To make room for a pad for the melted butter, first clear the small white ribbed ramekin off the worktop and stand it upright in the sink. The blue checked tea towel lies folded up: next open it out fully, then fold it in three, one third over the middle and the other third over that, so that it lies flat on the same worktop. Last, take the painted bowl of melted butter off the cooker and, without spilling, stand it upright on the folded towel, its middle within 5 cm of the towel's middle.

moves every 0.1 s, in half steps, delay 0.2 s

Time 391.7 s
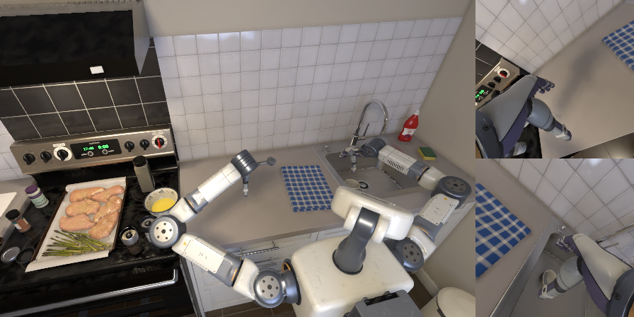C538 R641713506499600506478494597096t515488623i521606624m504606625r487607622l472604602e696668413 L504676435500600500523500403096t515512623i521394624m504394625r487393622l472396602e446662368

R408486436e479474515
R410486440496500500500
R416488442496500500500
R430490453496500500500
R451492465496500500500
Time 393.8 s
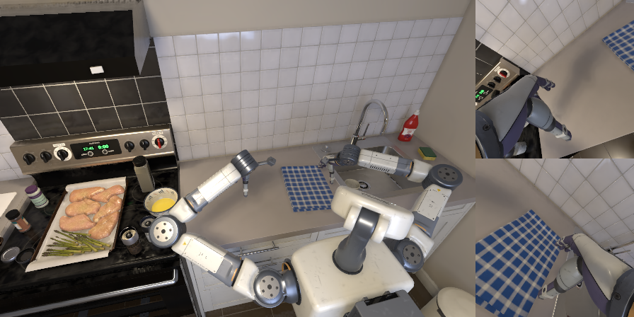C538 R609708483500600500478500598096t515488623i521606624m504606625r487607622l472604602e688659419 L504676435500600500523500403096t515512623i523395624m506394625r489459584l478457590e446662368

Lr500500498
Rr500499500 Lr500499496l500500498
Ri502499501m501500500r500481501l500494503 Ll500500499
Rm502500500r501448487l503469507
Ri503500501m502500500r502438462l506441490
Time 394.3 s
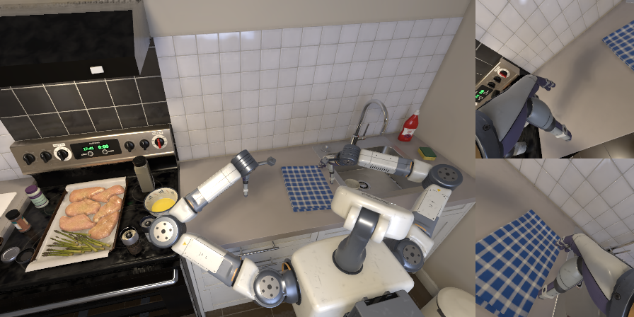C538 R609708483500600500478500598096t515488623i521606624m504606625r487603623l472603603e688659419 L504676435500600500523500403096t515512623i524395624m506394625r490460566l479461560e446662368

Rm502500500r502455446l506442462
Ri501500500r502483458l504468454
Rl501493467
Rl500500490
R498500499t500504502i500497501m500498500r500500498l501500495 Lt500498501i500503501m500502500
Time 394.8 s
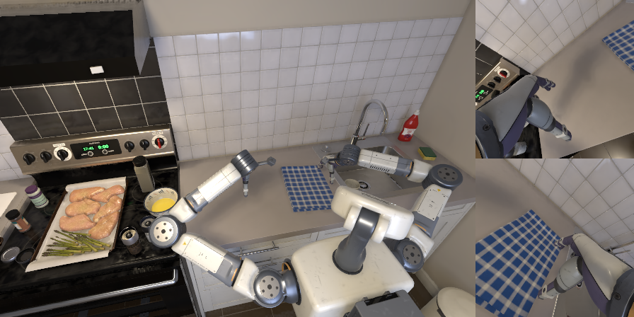C538 R609708483500600500478500598096t515488623i524605625m506606625r490540568l478539564e688659419 L504676435500600500523500403096t515512623i524395624m506394625r490460566l479461560e446662368

R488500493t500518502i500488501m500488500 L499506502t500488501i500515501m500512500
R473502483e487486506 L498516503t500489501
R453506469i500491499m500489500e476480513 L494528506t500486501i500511500m500512500
R433508457t500509499i500492499m500488500e466478521 L491538506t500488500i500510500m500512500
R420510447t500511500i500490500m500488500e454478528 L490546508t500488500i500511500m500512500
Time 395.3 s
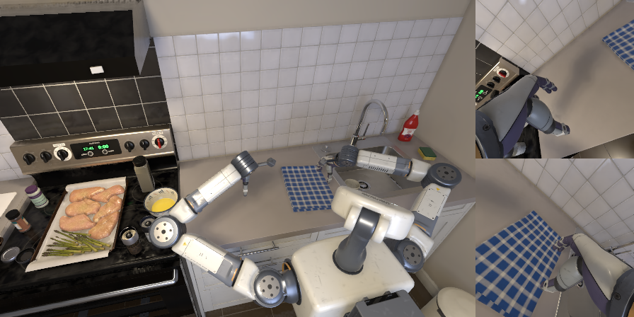C538 R604708480500600500478500598074t515505625i524592626m506594625r490540566l479539560e685657420 L504679436500600500523500403078t515500624i524410626m506406625r490460566l479461560e446663368

R415512443t500513500i500488500m500488500e445476532 L491552511t500488500i500511500m500512500
R412516441500502500500t500512500i500488500m500488500e431474535 L489562514500502500500t500489500i500511500m500512500
R412518441500506500500t500509500i500488500m500488500e421472536 L488570516500504500500t500490500i500511500m500512500
R418522445500512500500t500500499i500499500m500498500e415476535 L486578515500506500500t500491500i500506500m500507500
R427524451500518500500t501511498i499494499m500494498r500501498l500501499e412480533 L485576517500510500500t500498500i500504500m500505500
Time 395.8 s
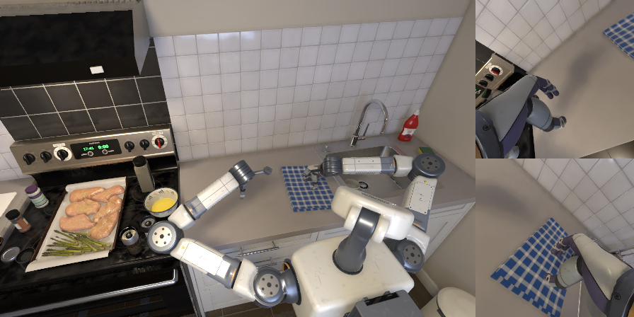C538 R583712466500600501480500598040t515521625i524575626m506576626r490540566l479539559e670651428 L502693439500600500522500402042t515482625i524426626m506425625r490460566l479461560e443670366

R444522461499520502500t500503500i500496500m500496500r500501500l500501500e423486526 L489566514500510500500t500497500m500503500
R462516474499514502500t500512498i500491499m500492498r500501499l500500499e446490516 L492548509503508499500i500503499m500501499
R482510487500508500500t499497501i501500500m500500501l500499500 L497528505t500489498i499506499m500505499r500500498l500500498
Ri501500500m500500501r500500501l500500501 Lt500498500i500501500m500501500r500501500l501500500
R500500500t500495501i500502500m500501501 L502500501500500500500i500499500r500500501l501500500
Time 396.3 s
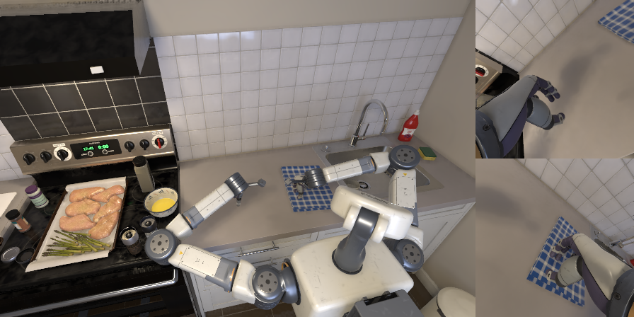C538 R570717457500600500492500600024t515529623i524568625m506568624r490541565l479539559e653647434 L499708441500600500515500401030t515476624i524432625m506430625r490460566l479461559e441677363

Rt500498500r500500501 Lr500500501l500500501
hold
R500504504t500497500i500503500m500503500 Li500499500
R498514518
R498528534
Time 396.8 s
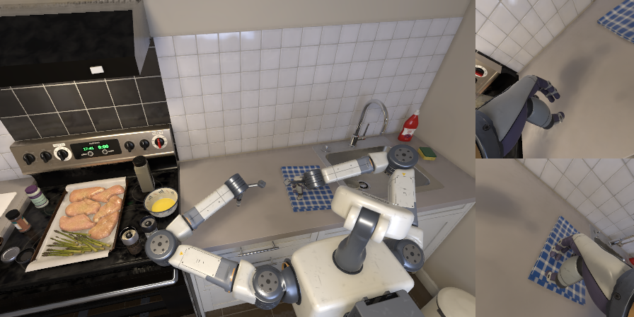C538 R570717458500600501493499600031t515524624i524570625m506570625r490541566l478539560e653648434 L499708442500600500515500401030t515476625i524431625m506431625r490460566l479461560e441677363

R496540549
R495548558
R495548558
R496546552
R497538536e489520510
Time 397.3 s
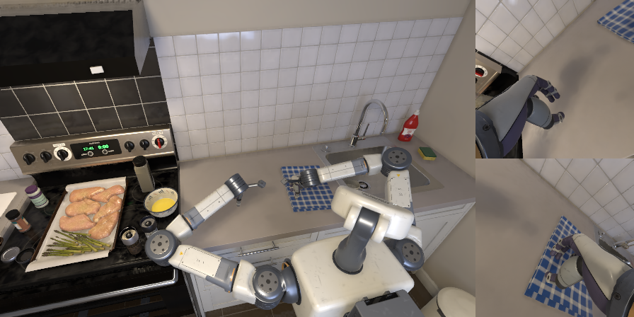C538 R569726469500600500493500600036t515522624i524572625m506573625r490541566l478539560e651655438 L499708442500600500515500401030t515476625i524431625m506431625r490460566l479461560e441677363

R497530520e491512506
R499522509e495508504
R501518503
R500512500
hold
